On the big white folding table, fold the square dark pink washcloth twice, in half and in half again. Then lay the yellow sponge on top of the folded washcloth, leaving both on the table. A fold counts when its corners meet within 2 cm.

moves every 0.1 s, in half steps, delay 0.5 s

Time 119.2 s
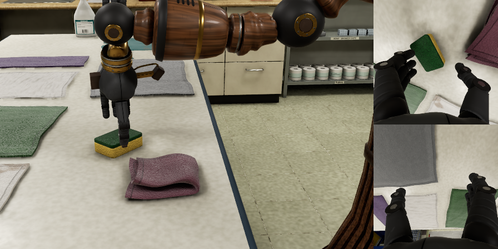C522 R453556578500600500508500400126t500425645i523574647m500574647r477574647e534526585 L467596475494596527530527409083t500551645i523450646m500450647r477450647e556541467

L496494518488470495500
L496496518488472495500
L497496515490474494500
L497496513494482497500
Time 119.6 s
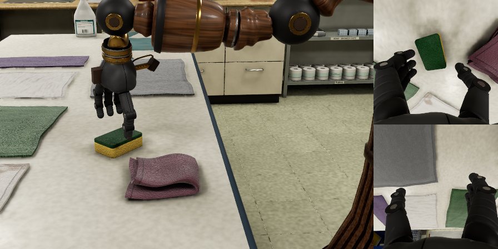C522 R453556578500600500508500400126t500425645i523574647m500574647r477574647e534526585 L466595479493598516552517416083t500551645i523450646m500450647r477450647e556541473

L497498508495488498500
hold
hold
hold
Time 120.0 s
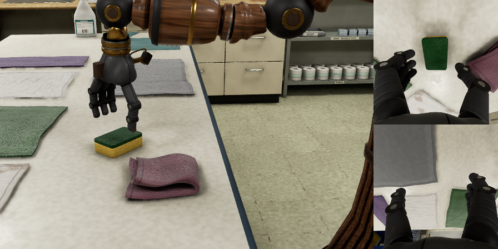C522 R453556578500600500508500400126t500425645i523574647m500574647r477574647e534526585 L465594483495600507570508429083t500551645i523450646m500450647r477450647e554539479

L502516499t500499500i500502500m500502500r500502500
L501536497500498500500
L501550497t500499500
L498554496
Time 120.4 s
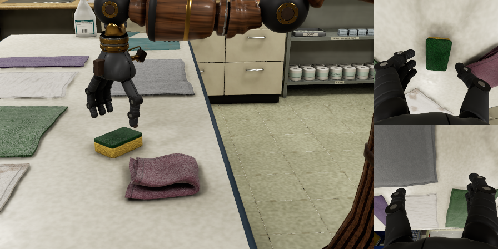C522 R453556578500600500508500400126t500425645i523574647m500574647r477574647e534526585 L464594485497600502577504437083t500551645i523450646m500450647r477450647e552537481

L499548498
L500534500
L500518500
hold
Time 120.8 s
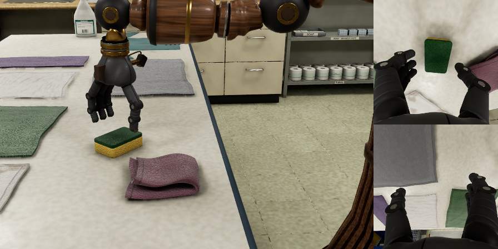C522 R453556578500600500508500400126t500425645i523574647m500574647r477574647e534526585 L465598484497600502578504437081t500550645i523451646m500451647r477451647e552537481

hold
L502498499
hold
Lt500497500i500505500m500504500r500504500
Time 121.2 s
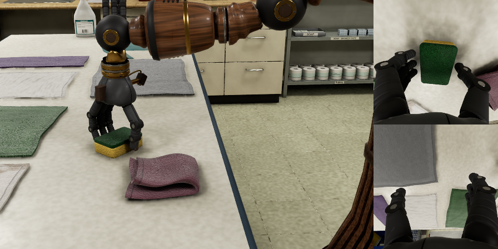C522 R453556578500600500508500400126t500425645i523574647m500574647r477574647e534526585 L464608484497600503578504437080t500550645i523452646m500452647r477452647e550535480

Lt500489500i500512500m500512500r500512500
Li500513500m500512500
Lt500490500i500512500m500512500r500512500
Lt500493500i500505500m500505500r500505500
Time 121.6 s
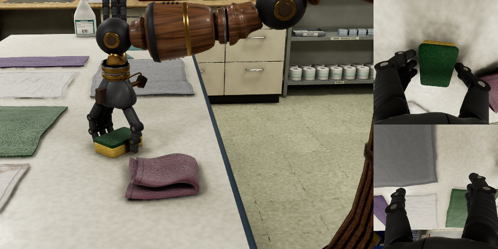C522 R453556578500600500508500400126t500425645i523574647m500574647r477574647e534526585 L464609484497600503578504437080t500550645i523452646m500452647r477452647e550535480

Lt500490500i500505500m500505500r500505500
Lt500494500i500505500m500505500r500505500
hold
Lt500497499i500501500m500502500r500502500
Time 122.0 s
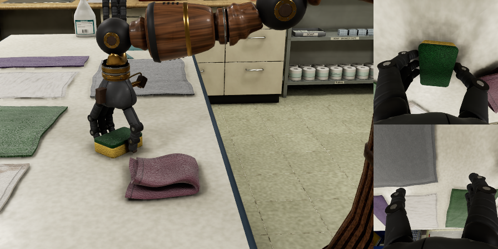C522 R453556578500600500508500400126t500425645i523574647m500574647r477574647e534526585 L464609484497600502578504437063t500543645i523462646m500462647r477461647e551535480

Lt500493498i500503499m500503499r500503499
Lt500492498m500504499r500504499
hold
Lt500493499i500504500
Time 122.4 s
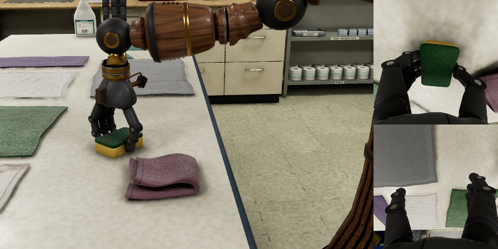C522 R453556578500600500508500400126t500425645i523574647m500574647r477574647e534526585 L464609484497600502578504437055t500539646i523467647m500466647r477466647e551535480

hold
Lm500504500
L500496500t500494500r500504500
L500482500t500494499
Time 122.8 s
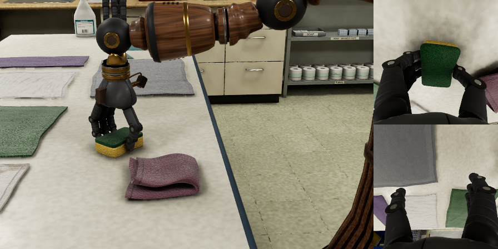C522 R453556578500600500508500400126t500425645i523574647m500574647r477574647e534526585 L464609484497600503578504437052t500537645i523467646m500467647r477467647e551535480

L502464499500498500500t500493499i500504499m500504499
L506442495500496500500m500504499r500504499
L513430486500490500500
L527444470500480500500
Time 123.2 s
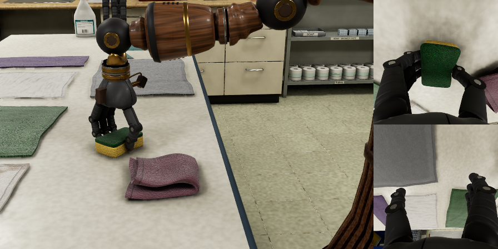C522 R453556578500600500508500400126t500425645i523574647m500574647r477574647e534526585 L464609484497600502578504437050t500535644i523468647m500468647r477467646e551535480

L540468455500470500500
L545486448501466497500m500504500
L544494446501466497500
L544498446500466500500
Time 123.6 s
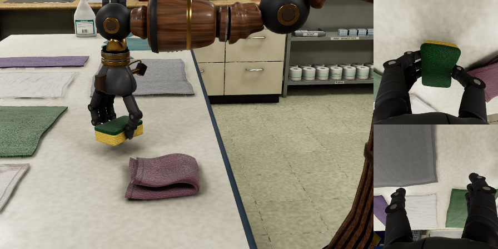C522 R453556578500600500508500400126t500425645i523574647m500574647r477574647e534526585 L465600483496600503579504439048t500534644i523469646m500469646r477469647e552537480

L545500448500466500500r500503500
L546498449499464498500
L545498448499464498500
L541504449500468500500i500504500
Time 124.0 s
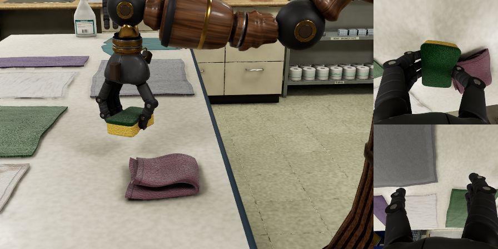C522 R453556578500600500508500400126t500425645i523574647m500574647r477574647e534526585 L473593474496600502591504458048t500534644i523469646m500469647r477469646e560545477

L539510453500472500500
L527524466502480499500
L515536477502488499500t500493499r500504499
L507536487
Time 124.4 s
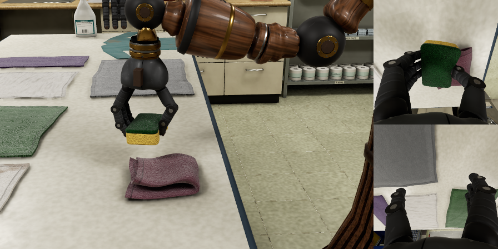C522 R453556578500600500508500400126t500425645i523574647m500574647r477574647e534526585 L483593462496600501599504484047t500534644i523469646m500469647r477469647e568551470

L502528495
L499516498m500504499
L500506500
hold
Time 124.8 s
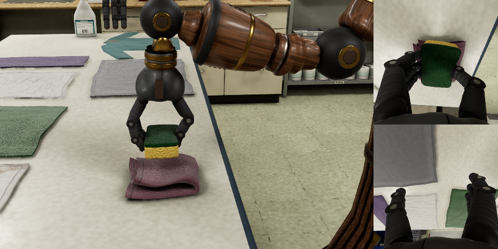C522 R453556578500600500508500400126t500425645i523574647m500574647r477574647e534526585 L490597453496600501600504502047t500534644i523470647m500470647r477469647e576555462

hold
L499502498
L497506495
L494504489
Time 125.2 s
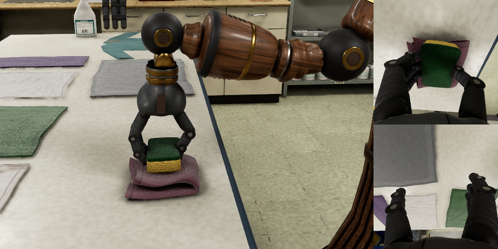C522 R453556578500600500508500400126t500425645i523574647m500574647r477574647e534526585 L490602452496600501600504503046t500534644i523470647m500470647r477470646e577556461

L494502488r500503500
L494500488
L497500490
hold
L499498498t500494499
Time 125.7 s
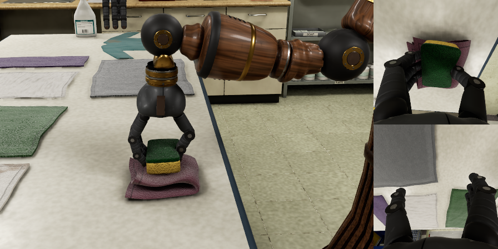C522 R453556578500600500508500400126t500425645i523574647m500574647r477574647e534526585 L490603451496600501600504503046t500534644i523470647m500470647r477470646e577556460

L500498500
hold
hold
L500504500t500495500
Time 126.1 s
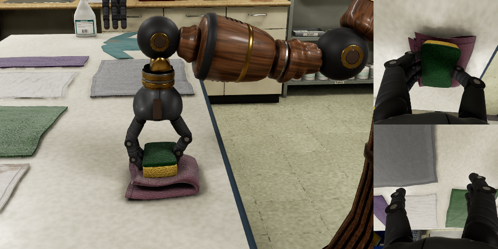C522 R453556578500600500508500400126t500425645i523574647m500574647r477574647e534526585 L489603449496600501600504503046t500534644i523470647m500470647r477470647e576555459

L499506498
L498504492
L496502488
L496502488t500494499m500503500
L498500492
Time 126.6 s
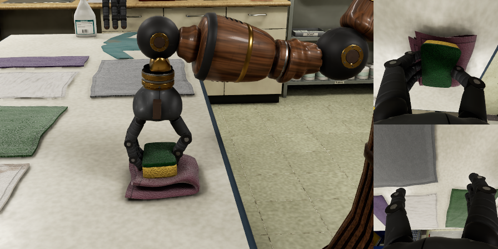C522 R453556578500600500508500400126t500425645i523574647m500574647r477574647e534526585 L489603448496600501600504503046t500534644i523470647m500470647r477470647e576555459

L499500494t500495499
L499500498
hold
Lm500503499
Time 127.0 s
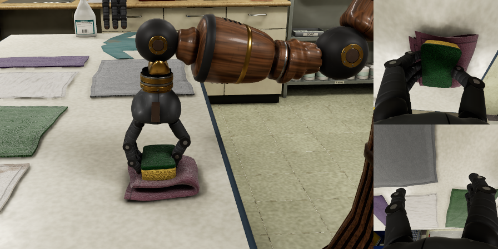C522 R453556578500600500508500400126t500425645i523574647m500574647r477574647e534526585 L488604447496600501600504503046t500534645i523470647m500470646r477470647e575554458

L502498499
L504486498
L508476498
L524478494t500494499
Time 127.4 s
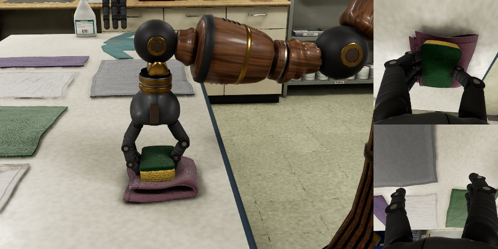C522 R453556578500600500508500400126t500425645i523574647m500574647r477574647e534526585 L488604446496600501600504503047t500534645i523470647m500470647r477470647e575554457

L542490490
L546500490
L540506491
L523514493
L508518498
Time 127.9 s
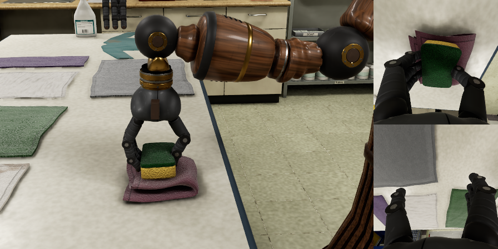C522 R453556578500600500508500400126t500425645i523574647m500574647r477574647e534526585 L488602446496600501600504503047t500534645i523470647m500470647r477470647e575554457

L501512502
hold
hold
hold
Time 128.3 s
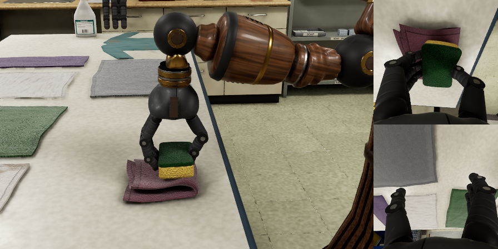C522 R453556578500600500508500400126t500425645i523574647m500574647r477574647e534526585 L497601444496600501600504503047t500534645i523470647m500470647r477470647e584558453

Lt500496500i500501500m500501500r500501500
L500500500t500504500i500494500m500494500r500494500
Lt500512500i500486500m500486500r500486500
Lt500514500i500484500m500485500r500485500
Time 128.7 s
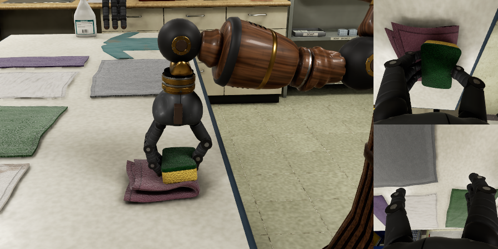C522 R453556578500600500508500400126t500425645i523574647m500574647r477574647e534526585 L498604443496600501600504503046t500534645i523470647m500470647r477470647e585558453

Lt500513500i500486500m500487500r500486500
Lt500508500i500493500m500493500r500493500
Lt500503500m500498500
hold
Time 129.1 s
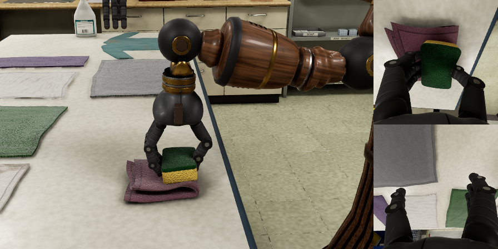C522 R453556578500600500508500400126t500425645i523574647m500574647r477574647e534526585 L498604443496600501600504503049t500535645i523469647m500468647r477468647e585558453

Lr500501500
hold
hold
hold
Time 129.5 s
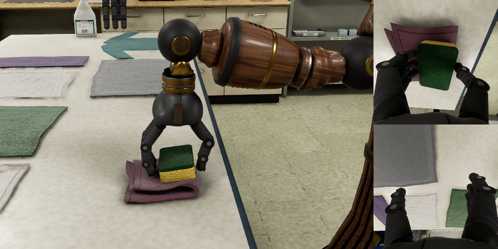C522 R453556578500600500508500400126t500425645i523574647m500574647r477574647e534526585 L498604443496600501600504503078t500549645i523453647m500453647r477453647e585558453

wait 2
L500492500
L500480500
L500464500
L502450499
L502452499
L502462499
L500476500
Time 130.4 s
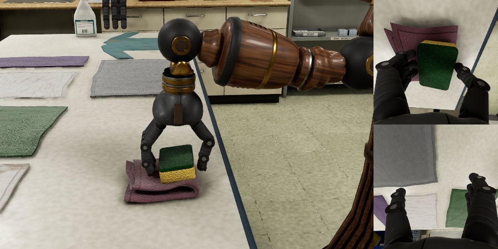C522 R453556578500600500508500400126t500425645i523574647m500574647r477574647e534526585 L498603443496600501600504503078t500549645i523453647m500453647r477453647e585558453

L500490500
hold
hold
L495500516499496498500
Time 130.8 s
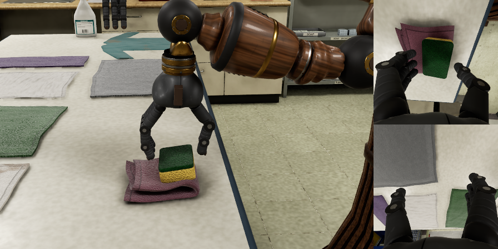C522 R453556578500600500508500400126t500425645i523574647m500574647r477574647e534526585 L498594443496600501600504503078t500549645i523453647m500453647r477453647e583557452

L490502537499492498500
L483502558499490498500
L478504575501488497500
L476506584501484497500
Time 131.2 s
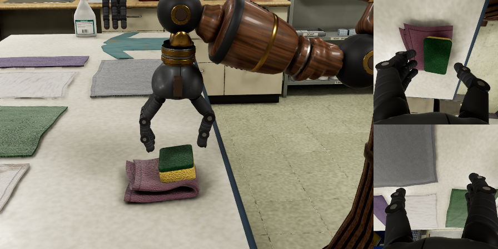C522 R453556578500600500508500400126t500425645i523574647m500574647r477574647e534526585 L498591443496600501600504503078t500549645i523453647m500453647r477453647e583557451

L477512582501484497500
L481528568499488498500
L486544552499494498500
L491554534500496500500
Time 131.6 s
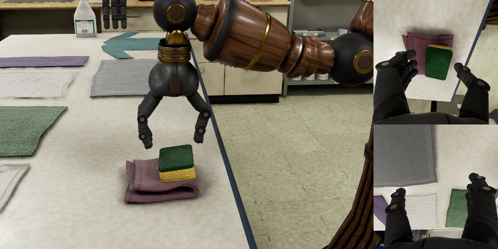C522 R453556578500600500508500400126t500425645i523574647m500574647r477574647e534526585 L496592450497600500600503508078t500549645i523453647m500453647r477453647e580557459

L494556519
L497548506
L496534502
L495518494
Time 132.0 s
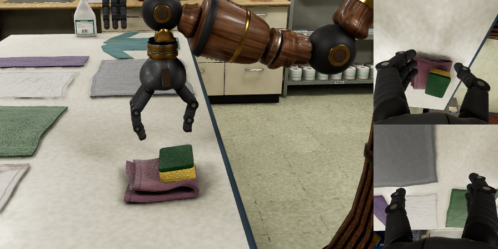C522 R453556578500600500508500400126t500425645i523574647m500574647r477574647e534526585 L491595467500600500598500519078t500549645i523453647m500453647r477453647e575556473

L494504485
L494500480
L495500482
L494498485
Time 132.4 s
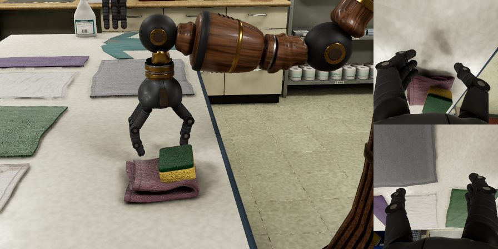C522 R453556578500600500508500400126t500425645i523574647m500574647r477574647e534526585 L489607473500600500598500521078t500549645i523453647m500453647r477453647e575556477

L495498487
hold
hold
hold
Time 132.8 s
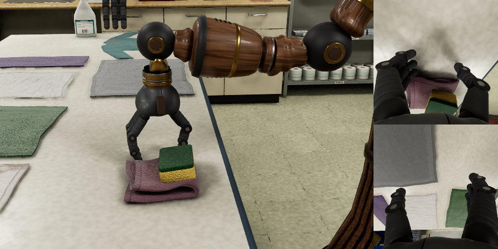C522 R453556578500600500508500400126t500425645i523574647m500574647r477574647e534526585 L488609470500600500598500521078t500549645i523453647m500453647r477453647e574555475

hold
L499498507
L498496517
L496490527
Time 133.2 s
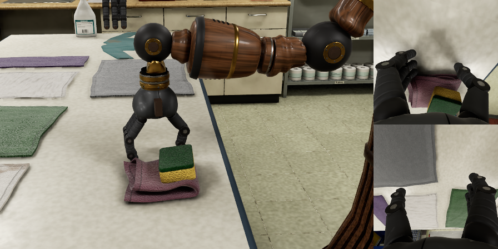C522 R453556578500600500508500400126t500425645i523574647m500574647r477574647e534526585 L487609467500600500598500521078t500549645i523453647m500453647r477453647e573555473

L496482536
L495468543
L495454547
L493446556
L494446557
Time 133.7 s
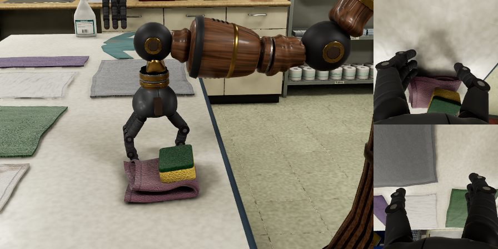C522 R453556578500600500508500400126t500425645i523574647m500574647r477574647e534526585 L487609469500600500598500521078t500549645i523453647m500453647r477453647e573554474

L494456546
L497472529
L497486513
hold
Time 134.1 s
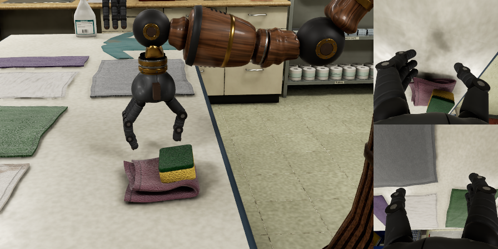C522 R453556578500600500508500400126t500425645i523574647m500574647r477574647e534526585 L485601479499600500598501521078t500549645i523453647m500453647r477453647e571552483

hold
hold
L499500494500508500500t500505500i500496500m500495500r500495500
L496498484500514500500t500509500i500491500m500491500r500491500
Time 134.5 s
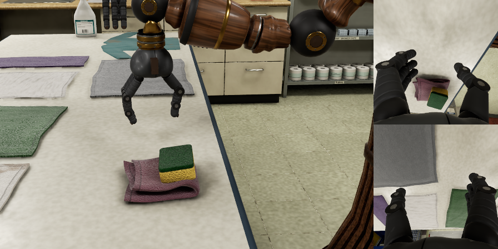C522 R453556578500600500508500400126t500425645i523574647m500574647r477574647e534526585 L484593488499600500598501521078t500549645i523453647m500453647r477453647e569550489

L494498471500522500500
L491498462501532502500
L490498455501536502500
L489496456500536500500
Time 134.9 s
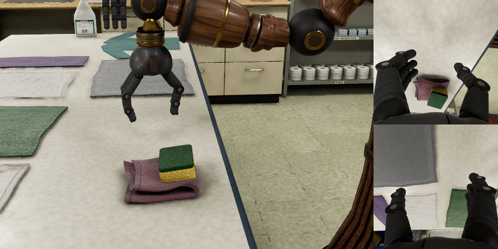C522 R453556578500600500508500400126t500425645i523574647m500574647r477574647e534526585 L484593488500600500598500520078t500549645i523452647m500453647r477453647e569550488

L489496456500536500500
L490498455501538502500
L490498455501538502500
L488496455500536500500
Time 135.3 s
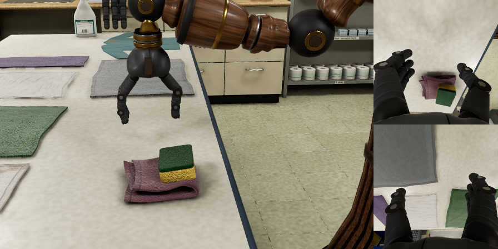C522 R453556578500600500508500400126t500425645i523574647m500574647r477574647e534526585 L483593483499600500600501504094t500556645i523444647m500445647r477445647e567550484

L488496455500536500500
L489498456501536502500
L489496456501536502500
L490496454501538502500
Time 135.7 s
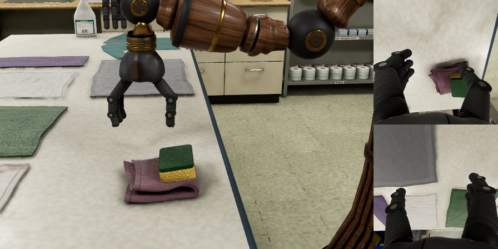C522 R453556578500600500508500400126t500425645i523574647m500574647r477574647e534526585 L480592473499600501597501476095t500557645i523444647m500444647r477444647e565549476

L490498455501538502500
L490498455498536501500
L490496454498536501500
L489496456501538502500
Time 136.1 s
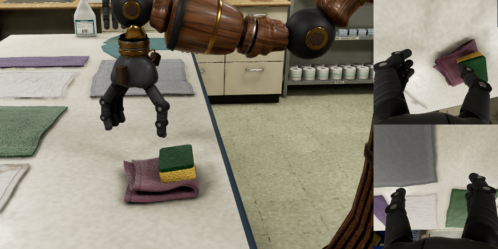C522 R453556578500600500508500400126t500425645i523574647m500574647r477574647e534526585 L477592463499600502586502450096t500558645i523444647m500444647r477444647e563547469

L489498456501538502500
L490504455500536500500
L491514457500534500500
L493528461501530502500
